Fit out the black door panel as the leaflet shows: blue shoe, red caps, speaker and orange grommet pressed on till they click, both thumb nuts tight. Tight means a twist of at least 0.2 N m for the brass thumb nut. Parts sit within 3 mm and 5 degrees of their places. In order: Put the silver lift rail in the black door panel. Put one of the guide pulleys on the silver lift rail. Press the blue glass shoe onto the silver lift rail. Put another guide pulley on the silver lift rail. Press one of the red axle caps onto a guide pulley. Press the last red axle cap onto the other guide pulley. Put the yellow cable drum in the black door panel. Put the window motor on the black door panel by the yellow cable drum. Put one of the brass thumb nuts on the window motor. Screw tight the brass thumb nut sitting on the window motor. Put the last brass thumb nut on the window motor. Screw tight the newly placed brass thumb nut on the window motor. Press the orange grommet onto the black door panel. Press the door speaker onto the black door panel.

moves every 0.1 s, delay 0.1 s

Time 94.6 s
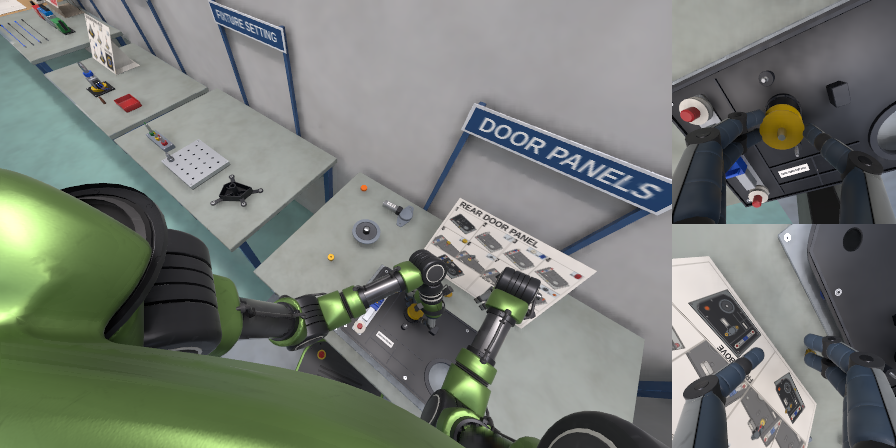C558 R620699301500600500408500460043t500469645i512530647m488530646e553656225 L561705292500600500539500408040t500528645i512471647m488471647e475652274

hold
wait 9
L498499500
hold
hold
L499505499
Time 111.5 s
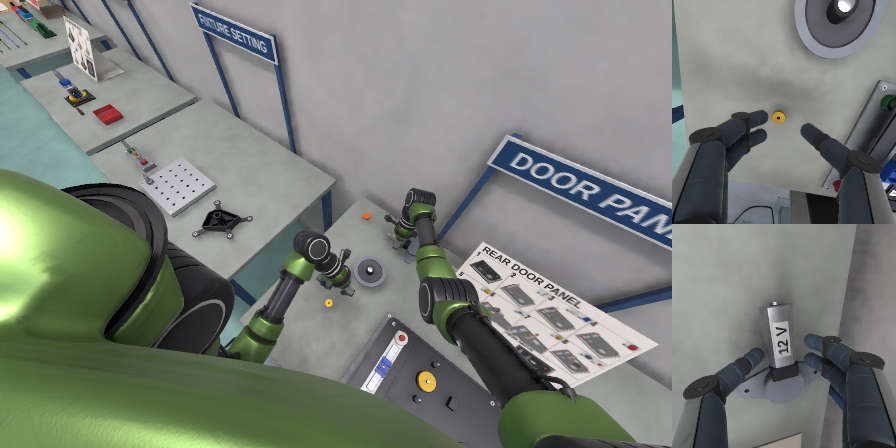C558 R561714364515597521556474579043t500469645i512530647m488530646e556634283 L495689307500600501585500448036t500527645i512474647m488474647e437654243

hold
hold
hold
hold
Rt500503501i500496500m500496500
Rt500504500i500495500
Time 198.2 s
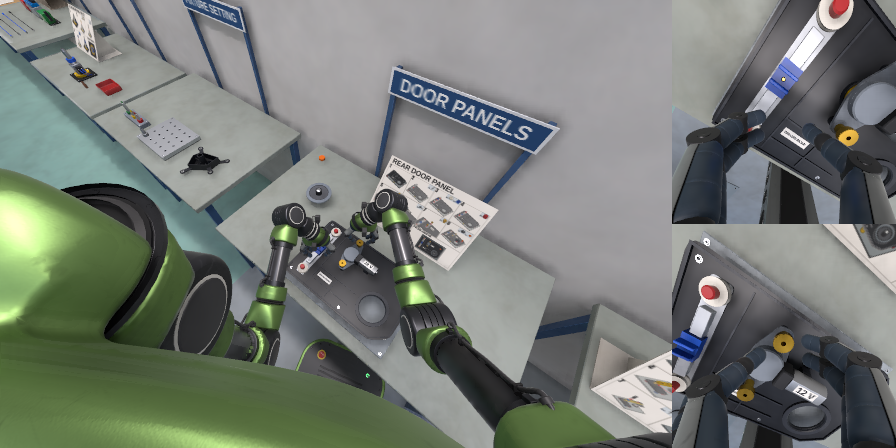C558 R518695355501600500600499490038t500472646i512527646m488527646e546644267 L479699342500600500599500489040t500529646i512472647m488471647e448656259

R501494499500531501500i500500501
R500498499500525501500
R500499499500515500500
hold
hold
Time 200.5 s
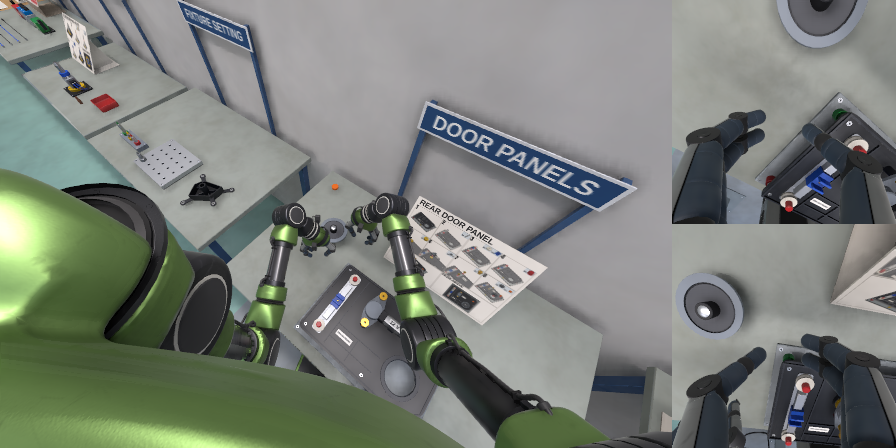C558 R518694355500600500591500459038t500472646i512527647m488527646e546647262 L479699341500600500599500489040t500529646i512472647m488471647e448656258

B533528500
B525520500
B515513500
hold
hold
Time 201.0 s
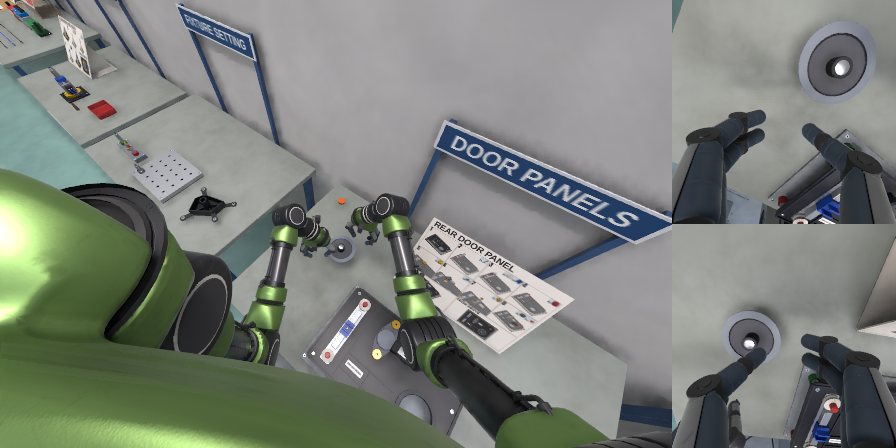C558 R519694354500600499591500459038t500472646i512527647m488527646e546647260 L480700340500600500599500489040t500529646i512472647m488471647e449656256

hold
hold
hold
hold
hold
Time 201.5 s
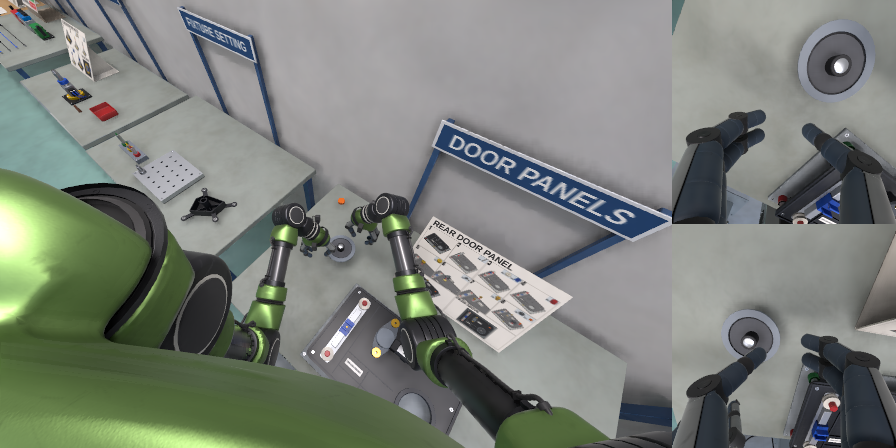C558 R518694356500600500591500459038t500472646i512527647m488527646e546647264 L479699342500600500599500489040t500529646i512472647m488471647e448656260

hold
hold
hold
hold
hold
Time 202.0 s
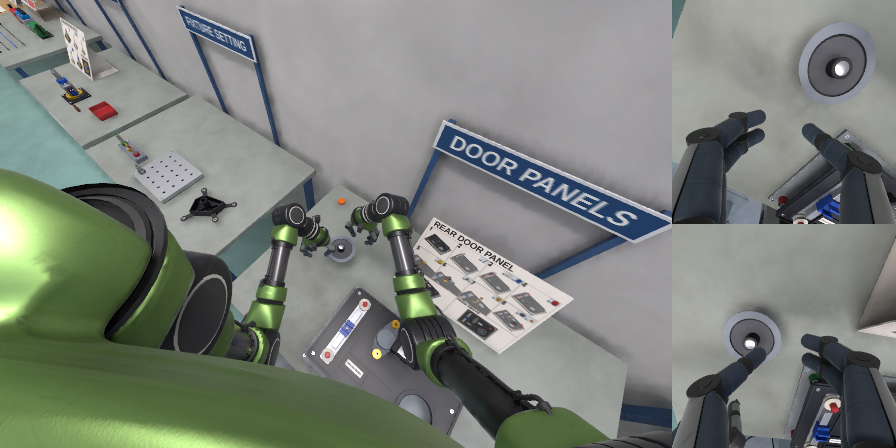C558 R518694355500600500591500459038t500472646i512527647m488527646e546647263 L479699342500600500599500489040t500529646i512472647m488471647e448656259

hold
R503490498 L505500509
R508482496500502500500 L509499520
R525482490500506500500 L516499535
R543489485500511500500 L520499544
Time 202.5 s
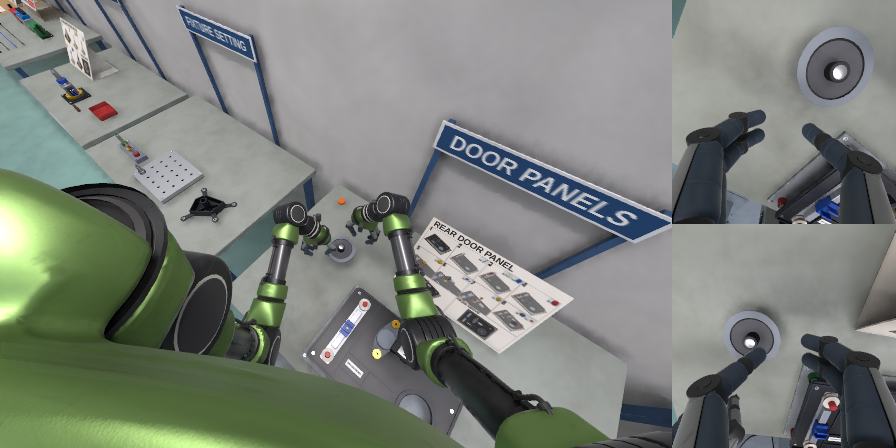C558 R520691355500600500591500458038t500472646i512527647m488527646e547647262 L481699345500600500599500489040t500529646i512472647m488471647e449656265

R556496481500513500500 L520499544
R559499480500514500500 L517499536
R551500482500512500500 L510499521
R538500485500509500500 L505499509
R522499491
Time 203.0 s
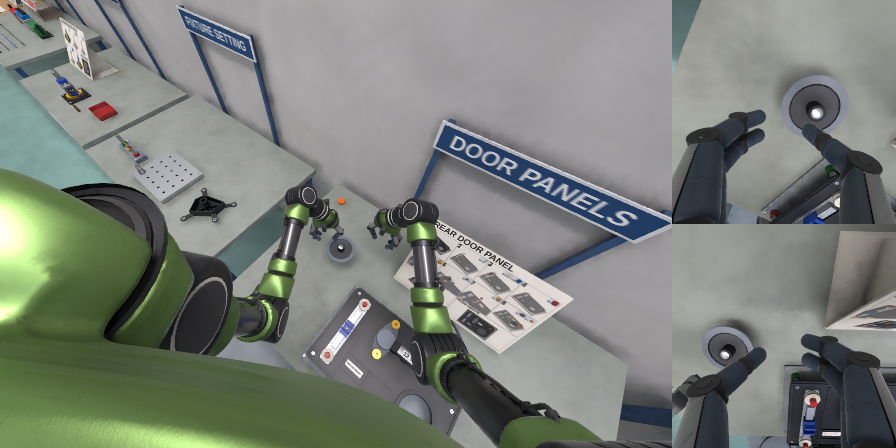C558 R541690348499600500582501443038t500472646i512527647m488527646e552651252 L487700360500600500599500489040t500529646i512472647m488471647e451655278

R510499495500503499500
hold
hold
R500500499500500500500
hold
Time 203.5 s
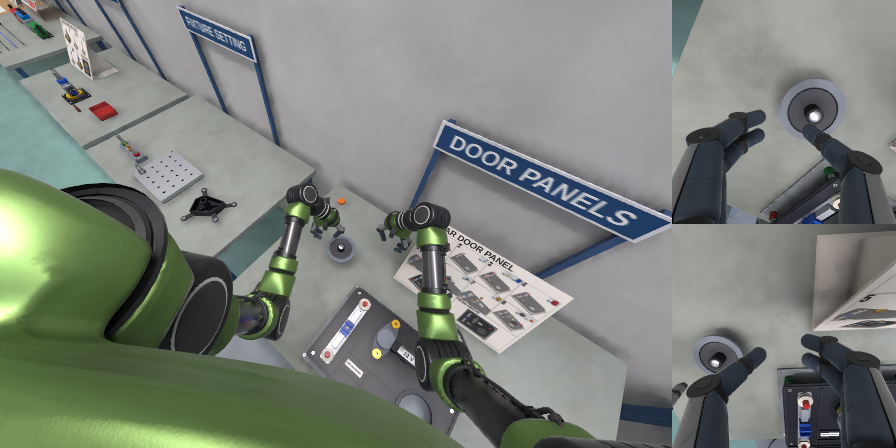C558 R544690347500600500580500440038t500472646i512527647m488527646e553651252 L487700360500600500599500489040t500529646i512472647m488471647e452655278

R500499499
R500498499e500502502 L500498498e501503502
R500498499e500506503 Le501507503
Re500511504 Le501511504
Re500515505 Le501515505
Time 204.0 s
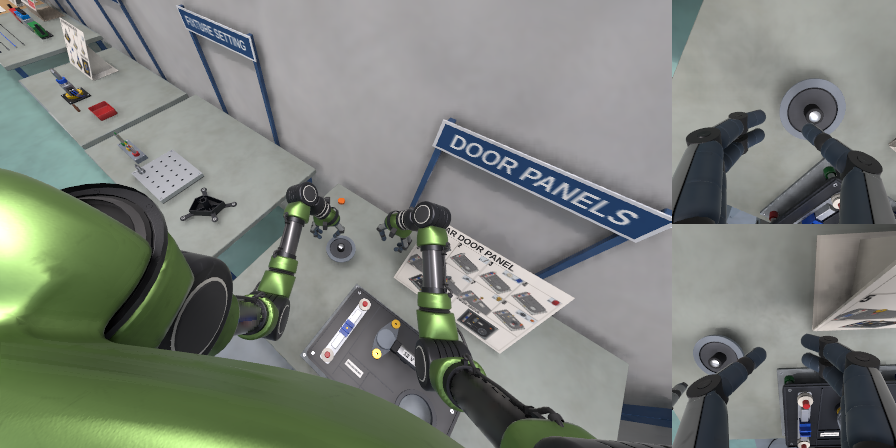C558 R544688347500600500580500441038t500472646i512527647m488527646e553651252 L487698360500600500599500489040t500529646i512472647m488471647e452655278

Re500518506 Le501519506
Re501520508 Le501522507
R500498499e501522509 Le502524508
Re501523510 Le502525509
Re501524510 Le502526509
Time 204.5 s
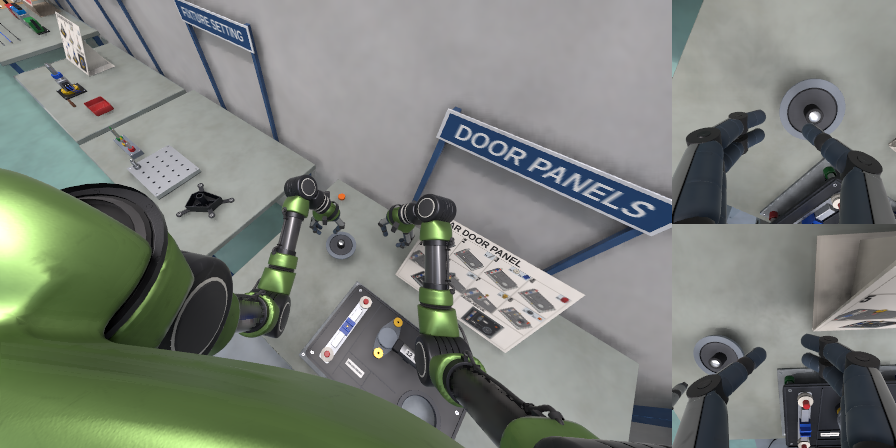C558 R544677347500600500580500441038t500472646i512527647m488527646e553649255 L487687360500600500599500489040t500529646i512472647m488471647e452653280

Re501523511 L500499499e502525510
R500499499e501522511 Le502524510
Re501520510 Le502522510
R500500499e501518509 Le502520509
Re501515508 L500500499e502516508
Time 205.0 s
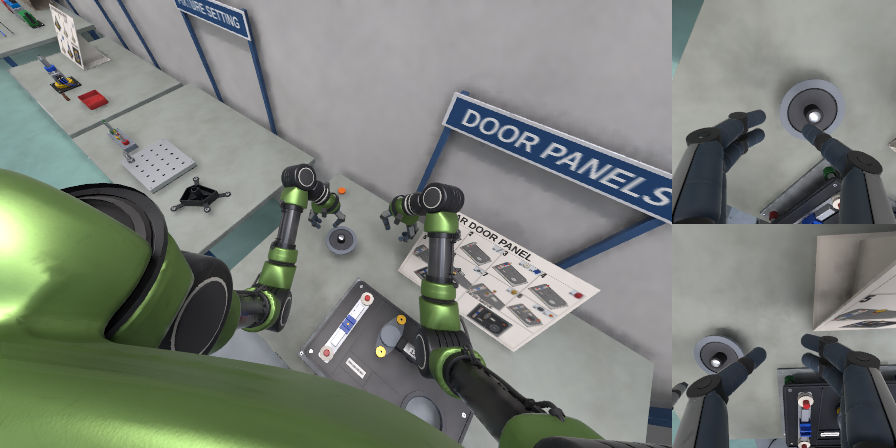C558 R544668347500600500580500441038t500472646i512527647m488527646e553649258 L487678360500600500599500489040t500529646i512472647m488471647e453654283

R500500499e501511507 Le502513507
Re500508505
hold
hold
hold
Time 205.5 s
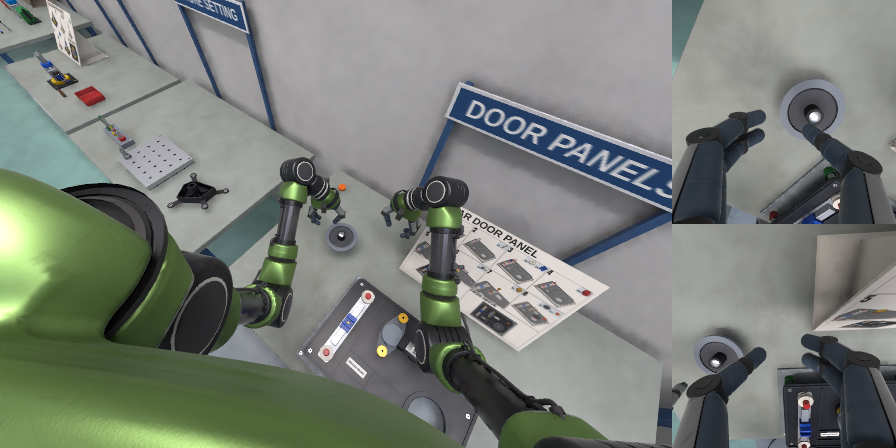C558 R544664347500600500580500441038t500472646i512527647m488527646e553648260 L487674360500600500599500489040t500529646i512472647m488471647e453653285

L501500500500499500500
L502502508500495500500
L505505519500489500500
L509508536500481500500
L513511550500474500500
L515513562500468500500
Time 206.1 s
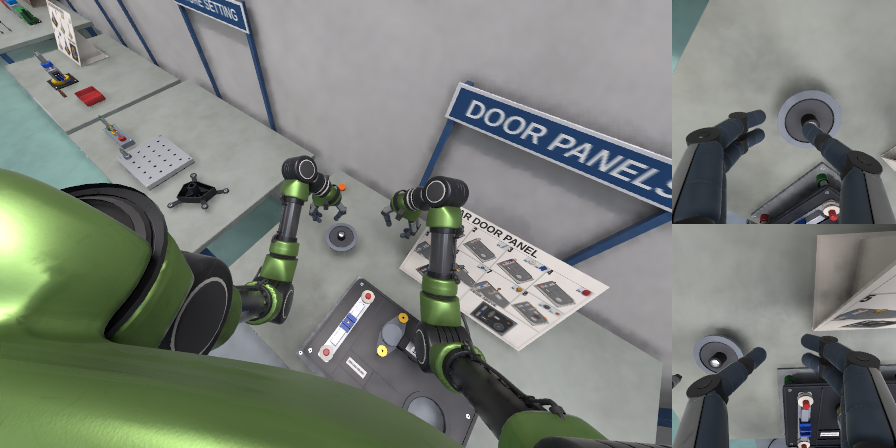C558 R544664347500600500580500441038t500472646i512527647m488527646e554648260 L489676368500600500600500502040t500529646i512472647m488471647e455652291

L517514568501465500500
L517515571501463500500
L518515572502462500500
L518515572502462500500
L518514571502463501500
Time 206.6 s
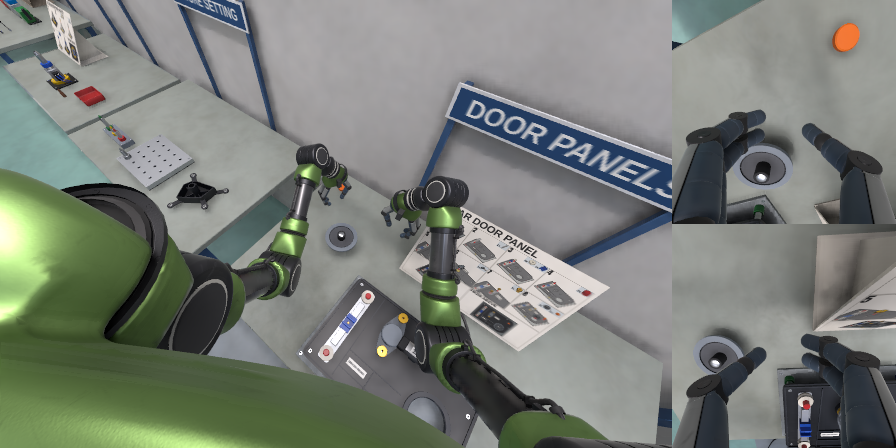C558 R544664347500600500580500441038t500472646i512527647m488527646e553648260 L495682395500600498587501549040t500529646i512472647m488471647e460644307

L517513568502464500500
L515513561502468500500
L511514543502477500500
L507515525502486500500
L503512510
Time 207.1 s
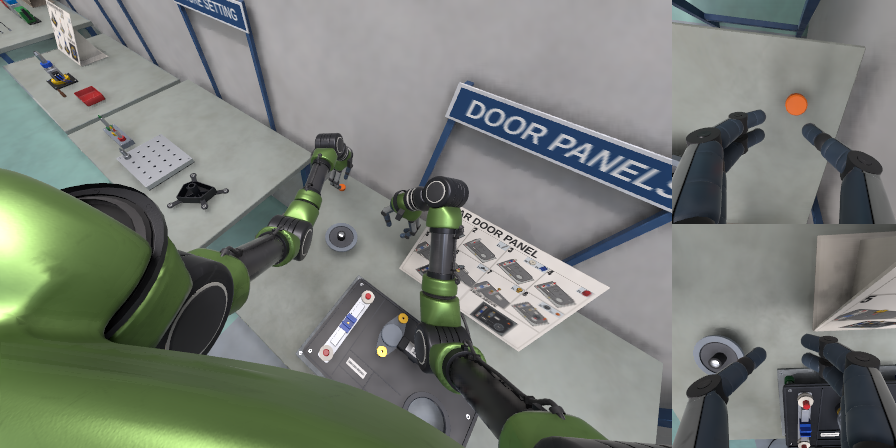C558 R544664347500600500580500441038t500472646i512527647m488527646e553648259 L502689420500600499557501582040t500529646i512472647m488471647e467631323

L501508503
L500504500501499500500
hold
hold
hold
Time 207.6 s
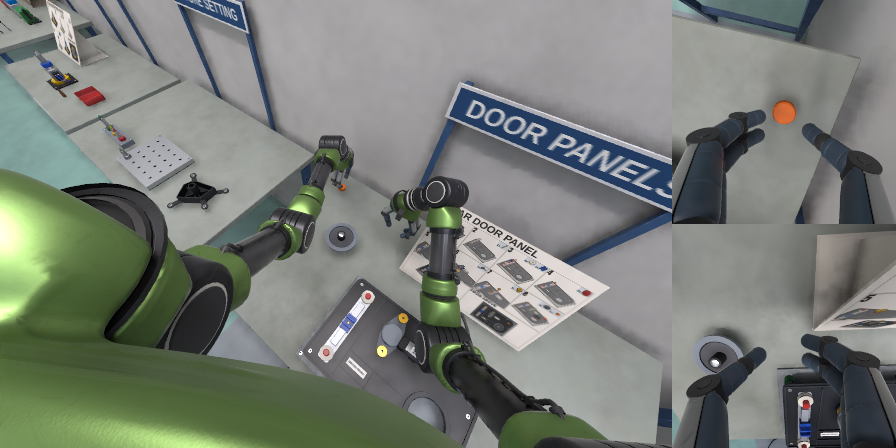C558 R544664347500600500580500441038t500472646i512527647m488527646e553648259 L502691422500600500555500583040t500529646i512472647m488471647e467631324

hold
hold
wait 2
L499506499
L499512500
L499518500
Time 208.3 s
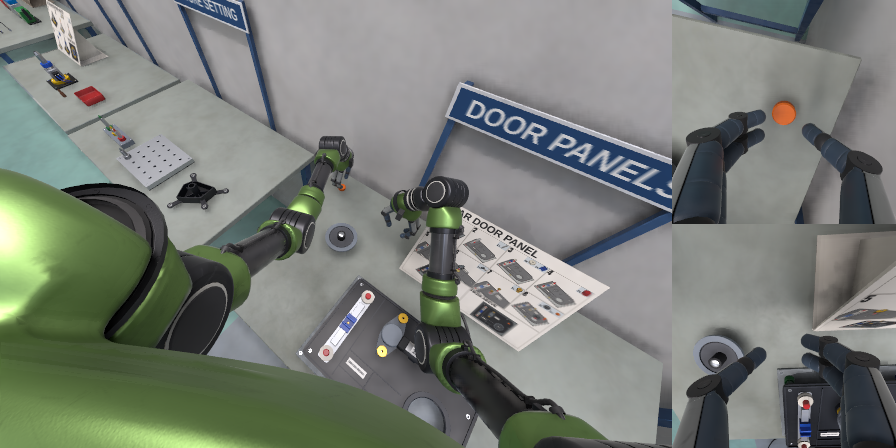C558 R544664347500600500580500441038t500472646i512527647m488527646e553648259 L502694422500600500555500583040t500529646i512472647m488471647e467630324

L499519500
L499519499
L499516499
L500511499
hold
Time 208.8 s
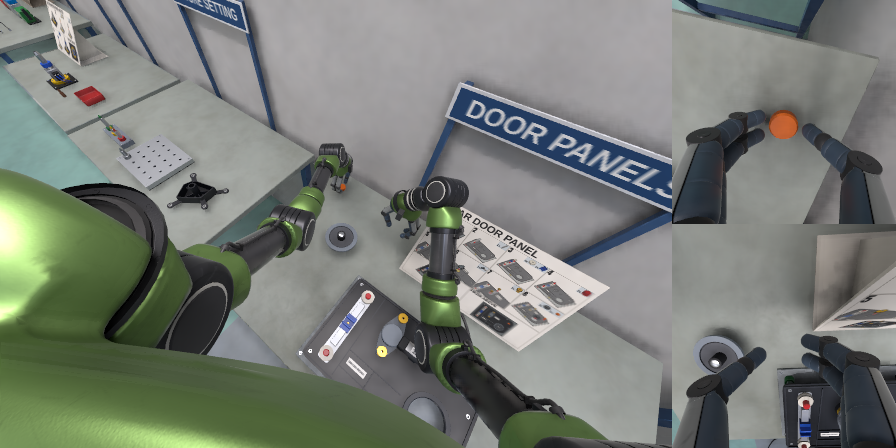C558 R544664347500600500580500441038t500472646i512527647m488527646e553648259 L501701422500600500555500583040t500529646i512472647m488471647e467629325

hold
L500499498
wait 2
Lt500495500i500506500m500505500
hold
Lt500495500i500506500m500506500
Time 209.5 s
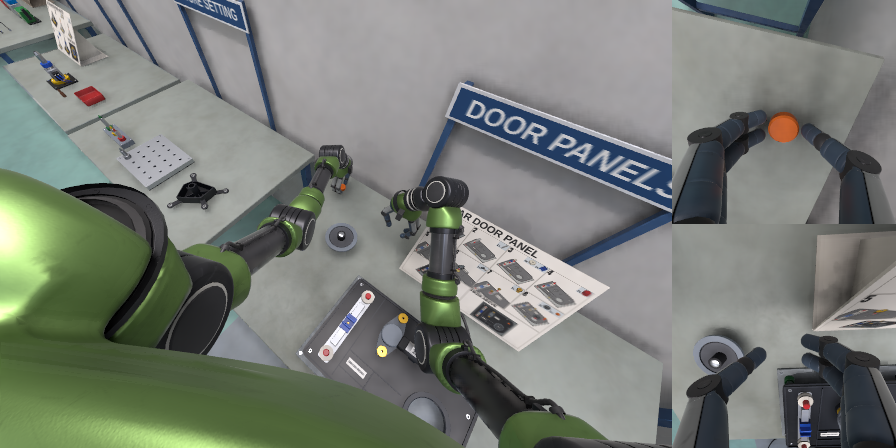C558 R544664347500600500580500441038t500472646i512527647m488527646e553648259 L501701422500600500555500583032t500525646i512476647m488475647e467629325

Lt500495500i500506500m500506500
Lt500495500i500506500m500506500
Lt500499500i500502500m500501500
Lt500493498i500506498m500505498
Lt500487495i500510496m500509497
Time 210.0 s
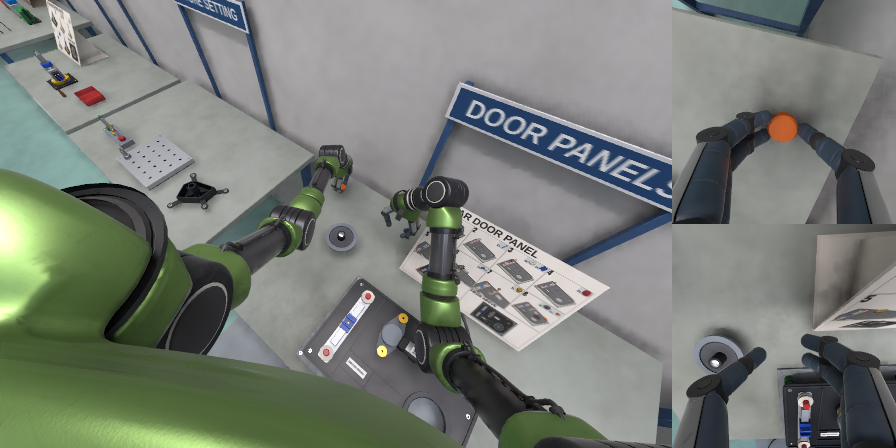C558 R544664347500600500580500441038t500472646i512527647m488527646e553648259 L501701422500600500555500583028t500523646i512479647m488478647e467629325

Lt500483493i500513495m500513496
Lm500512496
R505499494500502500500 L500493499t500484494i500514495m500513495
R512499486500505500500 L500484499
R525499473500510500500 L500472495
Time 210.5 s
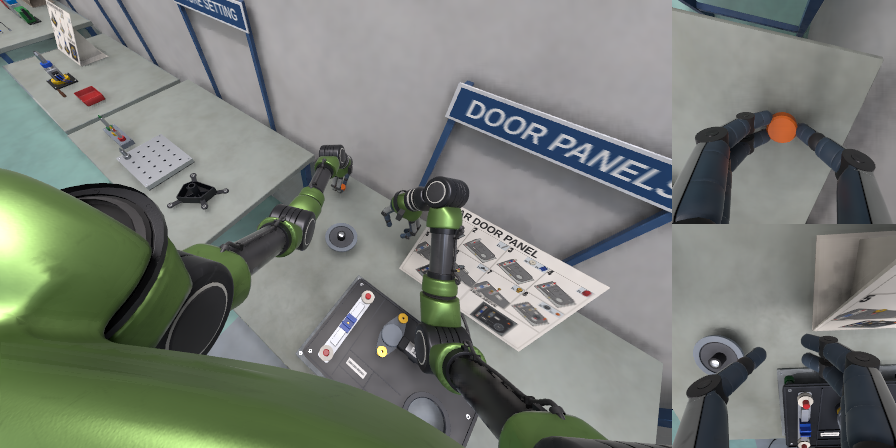C558 R545664345500600500579500439038t500472646i512527647m488527646e554649258 L501700422500600500555500583025t500521645i512479647m488479646e467629325

R538499459500515500500 L500461489500502500500
R549499449500519500500 L500456476500505500500
R555500442500521500500 L501455460500510500500
R558500439500522500500 L501459449500513500500
R559500438500523499500 L501463445500515501500
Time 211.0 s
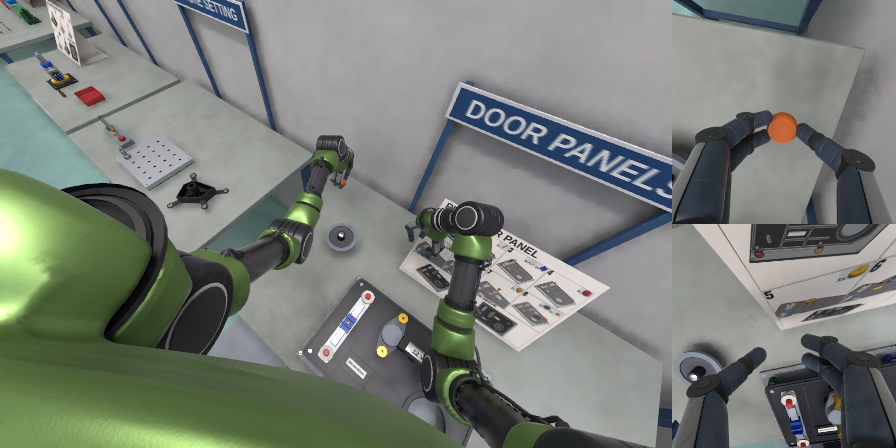C558 R563664327499600500562501422038t500472646i512527647m488527646e556654241 L501684412500600501562499579025t500521645i512479647m488479646e465638315

R559499438499524499500 L500469450499513501500
R559500439499524499500 L500476460499511501500
R559500439499524499500 L500484473499507500500
R559500439499523499500
R559500438499523499500
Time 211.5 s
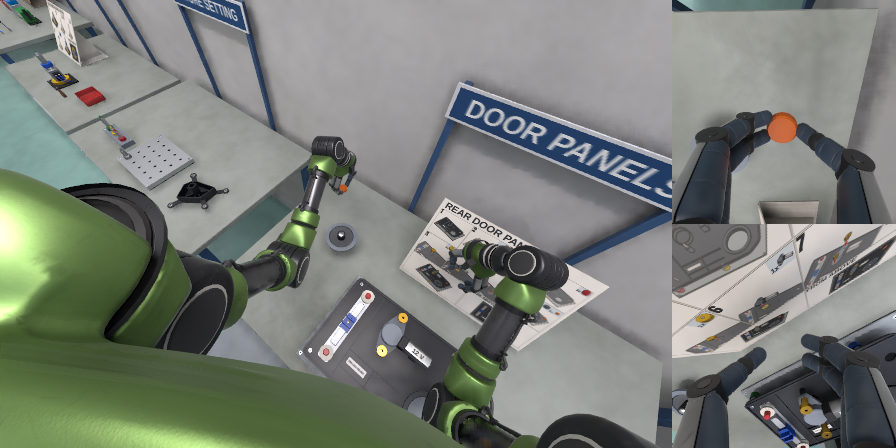C558 R590664300500600501530501405038t500472646i512527647m488527646e554656226 L502674398500600501572500569025t500521645i512479647m488479646e463644307

R559500438499523499500
R559500438499524499500 L499499499499500500500
R560499438499524499500
R559499439499523499500
R557500442499522499500
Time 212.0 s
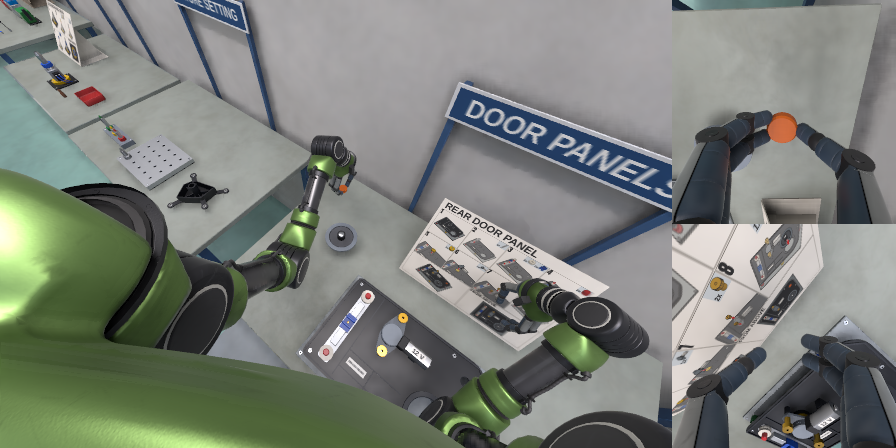C558 R613664276500600501498501400038t500472646i512527647m488527646e551656222 L502674397500600500572500569025t500521645i512479647m488479646e463644307

R549500449499519499500
R539500459499515500500
R526499472499510499500
hold
hold
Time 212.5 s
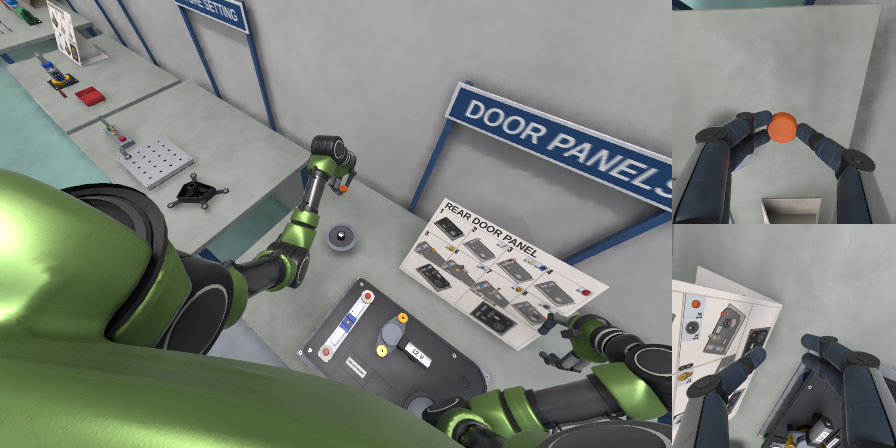C558 R626664263500600500481500402038t500472646i512527647m488527646e555656223 L502674397500600500572500569025t500521645i512479647m488479646e463644307

R501499498
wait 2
R500500499
hold
R499501500 L499500499
hold
R499500500
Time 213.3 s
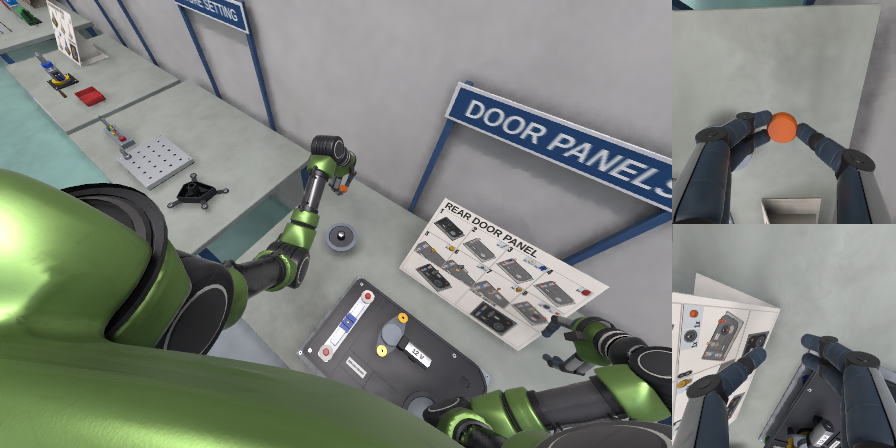C558 R626664263500600500481500402038t500472646i512527647m488527646e555656223 L502674397500600500572500569025t500521645i512479647m488479646e463644307

hold
hold
B497499500
B489497500
B476493501
B463490501
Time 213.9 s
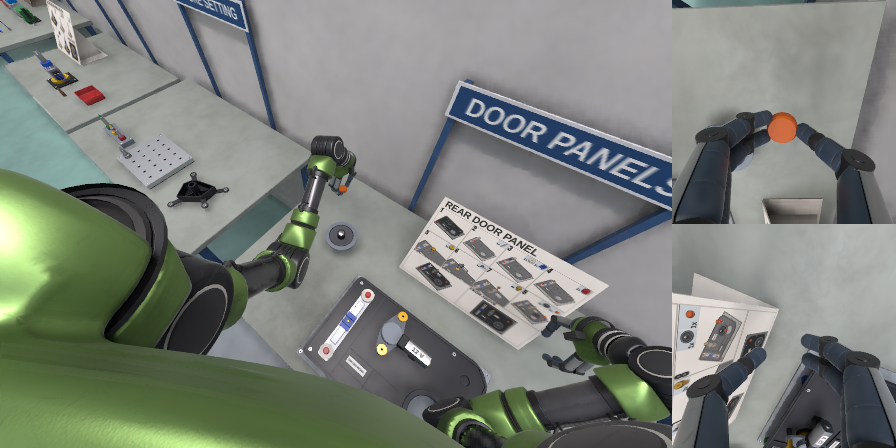C559 R626664262500600499481499402038t500472646i512527647m488527646e554656222 L501675396500600499572501569025t500521645i512479647m488479646e463644306

B452486501
B443484501
Lt500486495i500515495 B438483501
B436482501
B437482501
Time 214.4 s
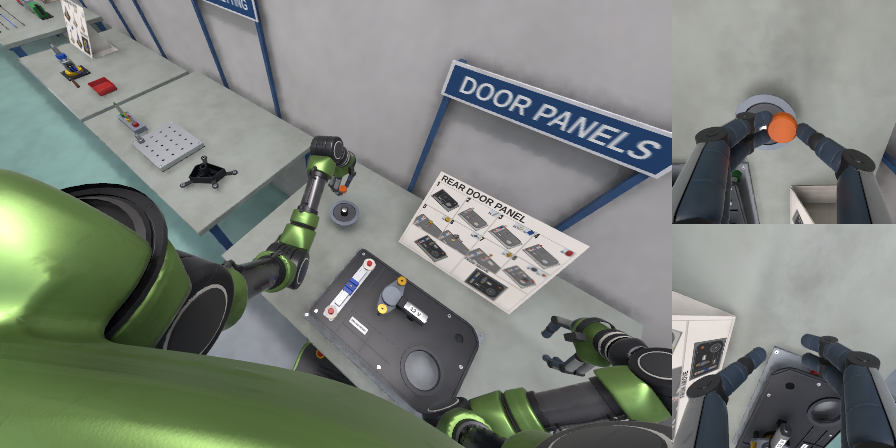C558 R626664263500600500481500402038t500472646i512527647m488527646e555656224 L501674397500600500572500569025t500521645i512479647m488479646e463644307

B440483501
L500500501 B446485501
B455487501
B466491501
B478494500
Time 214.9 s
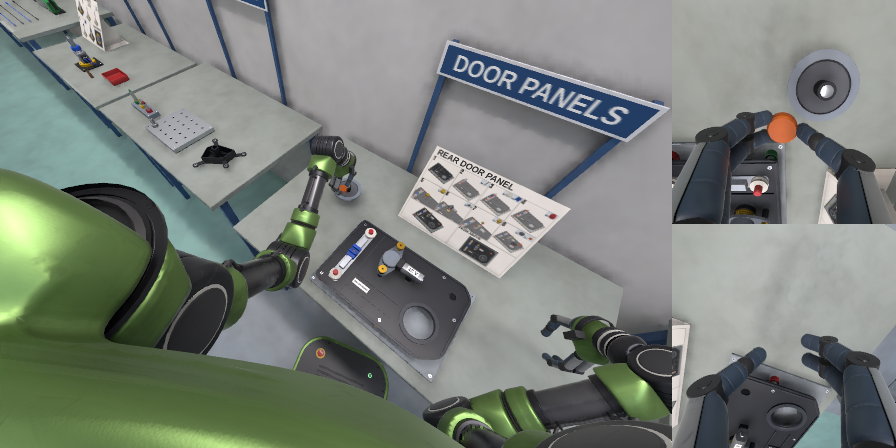C558 R627664264500600500481500402038t500472646i512527647m488527646e555656226 L502674399500600500572500569025t500521645i512479647m488479646e463644311

hold
hold
hold
hold
hold
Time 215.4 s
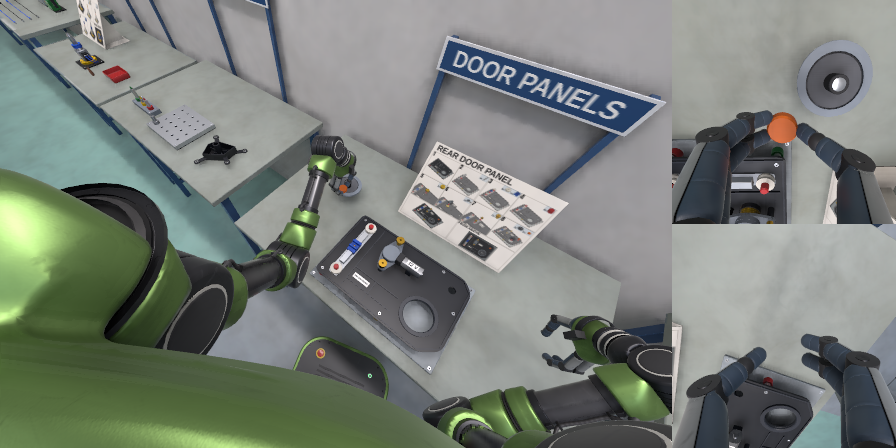C558 R626665263500600499481499402038t500472646i512527647m488527646e555656222 L502675397500600499572501569025t500521645i512479647m488479646e463644306

hold
hold
hold
hold
hold
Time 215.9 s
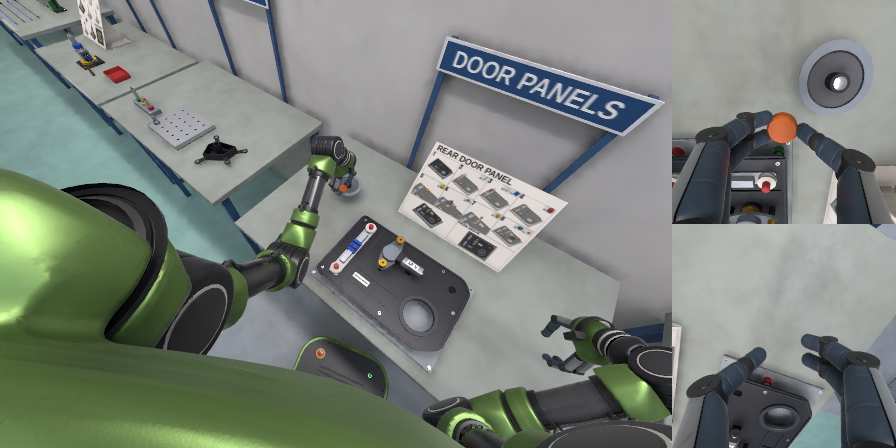C558 R626664263500600500481500402038t500472646i512527647m488527646e555656223 L502675398500600500572501569025t500521645i512479647m488479646e463644307

hold
hold
hold
L507498491500503500500
L515497483500506500500
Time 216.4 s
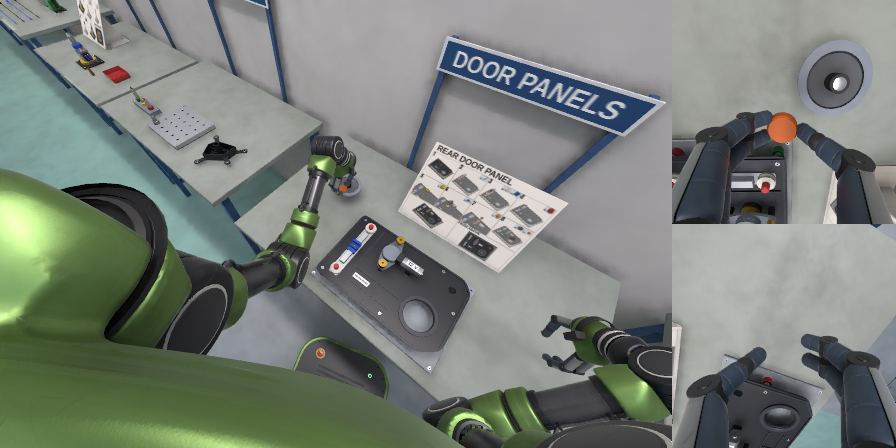C558 R626664263500600500481500402038t500472646i512527647m488527646e555656223 L502674397500600500573500569025t500521645i512479647m488479646e463644307

L528495469500512500500
L538494459500516500500
L547493450500519500500
L551492445500520500500
L553492443500521500500
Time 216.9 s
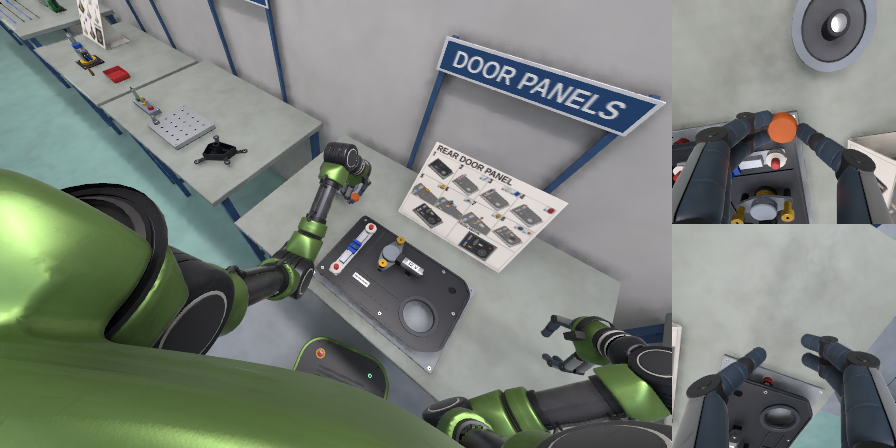C558 R626664263500600500481500402038t500472646i512527647m488527646e555656223 L517672382499600500585501552025t500521645i512479647m488479646e466647300

L553491442499522499500
L553492442499522499500
L553492442499522499500
L553492442500522500500
L553491442500522500500
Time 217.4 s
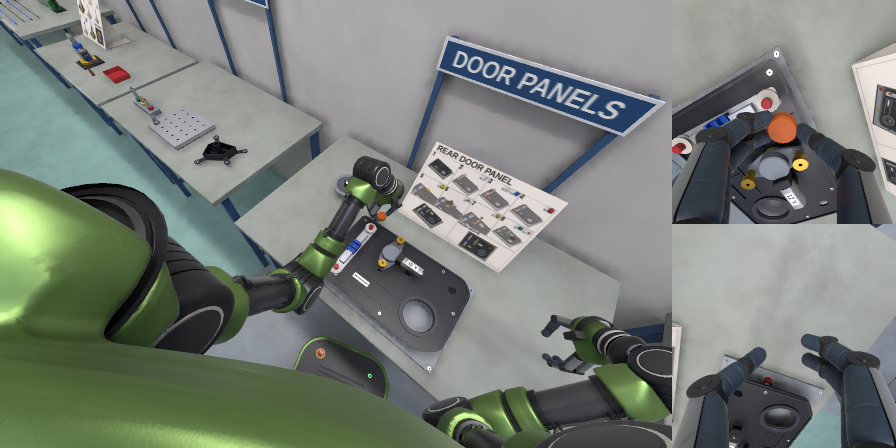C558 R626664263500600500481500402038t500472646i512527647m488527646e555656223 L541669356499600500598501521025t500521645i512479647m488479646e472648293

L553491443500522500500
L553491443499522499500
L553492443499522499500
L553492442499522499500
L552492442499522500500
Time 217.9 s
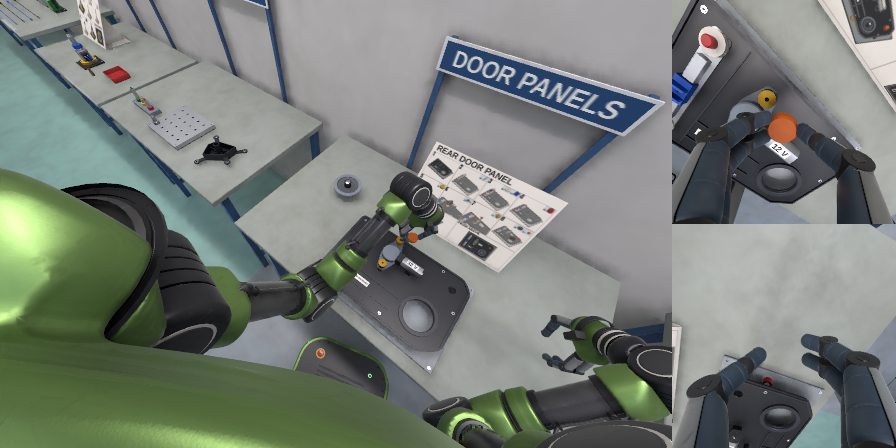C558 R626664263500600500481500402038t500472646i512527647m488527646e555656223 L563666334499600500600501490025t500521645i512479647m488479646e481646288

L552491442500521500500
L552491442500522499500
L552495443500521499500
L548510448499520499500
L540527456499517499500
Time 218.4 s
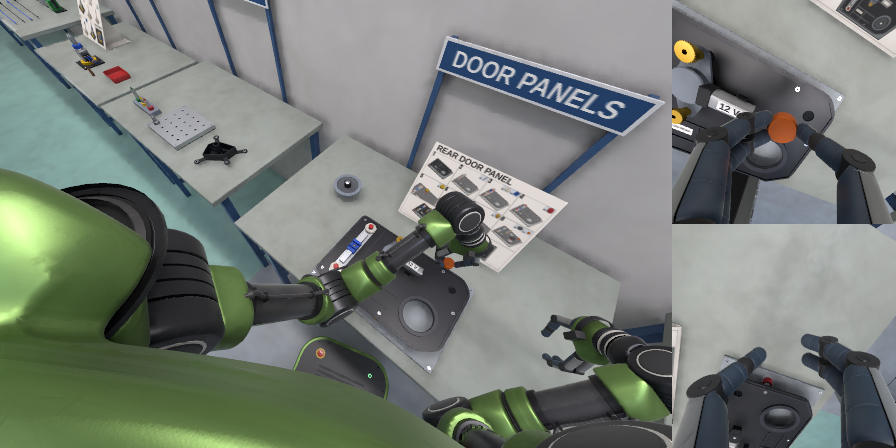C558 R626665263500600500481500402038t500472646i512527647m488527646e554656223 L584665312499600500592501462025t500521645i512479647m488479646e494641285

L526545470
L513554484500506499500
L503548494
L499536499
L498522500
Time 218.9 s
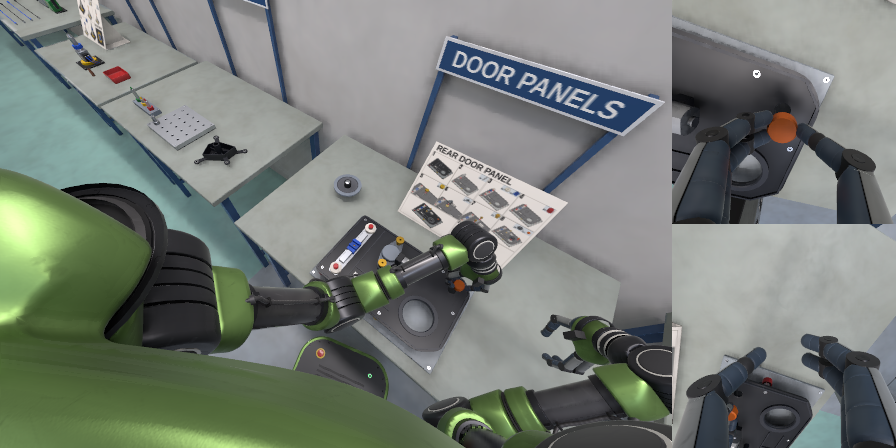C558 R626664263500600500481500402038t500472646i512527647m488527646e554656223 L589683306499600500589501455025t500521645i512479647m488479646e495642282

L498513500
L499506499
L499503499
hold
hold
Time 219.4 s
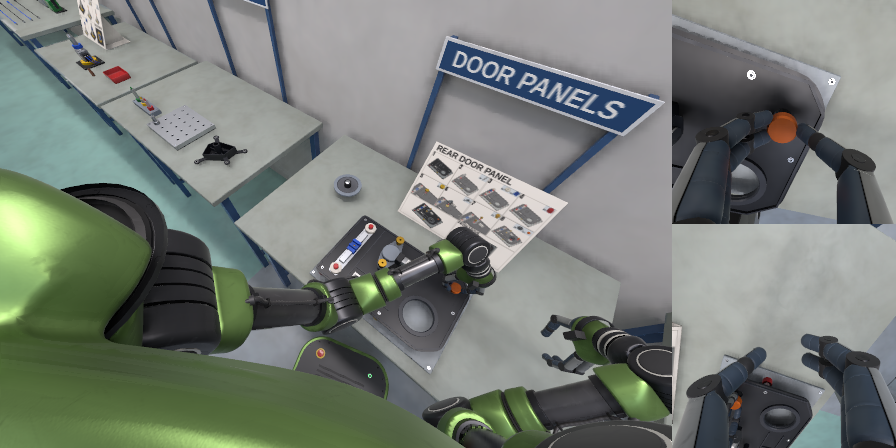C558 R626664263500600500481500402038t500472646i512527647m488527646e554656223 L589686306500600500589500455025t500521645i512479647m488479646e494642281

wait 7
L498499500
hold
Lt500486496i500516494m500513496
hold
hold
L499503500502500501500
L499507500504500502500
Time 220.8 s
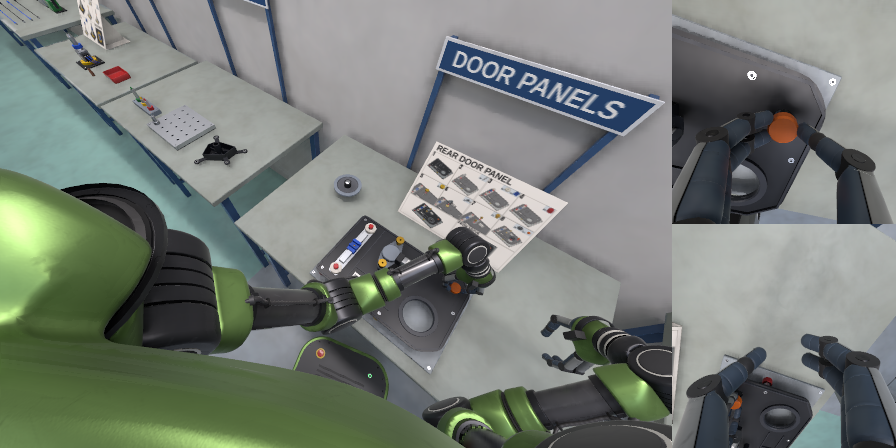C558 R626664263500600500481500402038t500472646i512527647m488527646e554656223 L589686306500600500589500455025t500522645i512480646m488480646e494642281

L499509500504500502500
L499509499503500501500
L498509499
L498508499
L498505500
